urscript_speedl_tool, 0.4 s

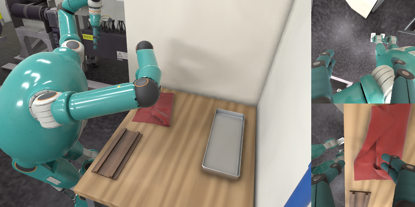R -39 635 903, 1 100 0, 98 -1 -18, 84, tips 0 -51 145, 12 50 147, -12 50 147. L -312 484 1187, -10 99 -3, 14 -1 -99, 126, tips 0 75 145, 12 -74 147, -12 -74 147. Base. Camera 1583, 1 60 80, 100 -1 0

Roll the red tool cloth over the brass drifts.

speedl(in_tool([0.001, -0.017, -0.001, 0.01, 0.00, -0.04]), a=5) # right
rq_move(84) # right
set_thumb([0.000, 0.000, 0.000]) # right
set_index([0.000, 0.000, 0.000]) # right
set_middle([0.000, 0.000, 0.000]) # right
speedl(in_tool([0.000, 0.000, 0.000, 0.00, 0.00, 0.00]), a=5) # left
rq_move(0) # left
set_thumb([0.000, 0.000, 0.000]) # left
set_index([0.000, 0.000, 0.000]) # left
set_middle([0.000, 0.000, 0.000]) # left
set_base([0.000, 0.000, 0.000])
